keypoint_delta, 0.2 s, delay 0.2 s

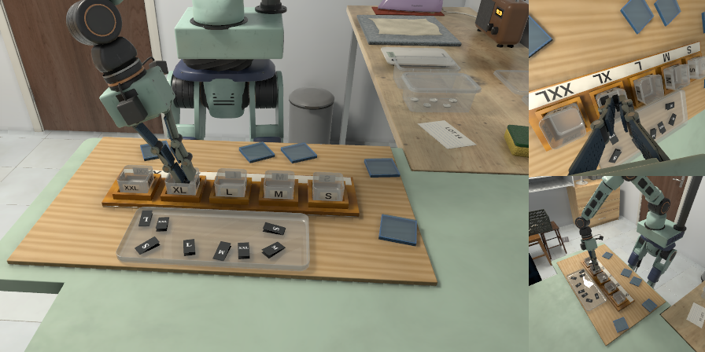R -149 427 649, 38 93 -3, 92 -38 -7, 11. Base. Camera 492, 0 56 83, 100 0 0

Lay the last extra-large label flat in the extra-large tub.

R500500500486505501514494499 B500500500
